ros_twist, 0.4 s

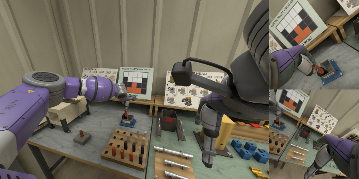R 408 -17 1103, 0 0 -100, 100 0 0, 96, tips 15 -12 123, 21 106 124, 4 106 125, -13 107 122. L 664 381 920, 5 13 -99, -95 -30 -9, 1, tips 15 -35 124, 17 -59 125, 7 -45 63, -10 -43 56. Base. Camera 188 46 1280, 82 46 -34, 49 -87 0

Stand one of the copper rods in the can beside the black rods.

right_twist: {linear: {x: 0.000, y: 0.000, z: 0.000}, angular: {x: 0.00, y: 0.00, z: 0.00}}
right_gripper: {position: 0.096}
right_thumb: {thumb_x: 0.000, thumb_y: 0.000, thumb_z: 0.000}
right_index: {index_x: 0.000, index_y: 0.000, index_z: 0.000}
right_middle: {middle_x: 0.000, middle_y: 0.000, middle_z: 0.000}
right_ring: {ring_x: 0.000, ring_y: 0.000, ring_z: 0.000}
left_twist: {linear: {x: 0.002, y: 0.000, z: -0.028}, angular: {x: 0.04, y: -0.03, z: 0.09}}
left_gripper: {position: 0.000}
left_thumb: {thumb_x: 0.000, thumb_y: 0.000, thumb_z: 0.000}
left_index: {index_x: 0.000, index_y: 0.000, index_z: 0.000}
left_middle: {middle_x: 0.000, middle_y: 0.000, middle_z: 0.000}
left_ring: {ring_x: 0.000, ring_y: 0.000, ring_z: 0.000}
cmd_vel: {linear: {x: 0.000, y: 0.000}, angular: {z: 0.000}}
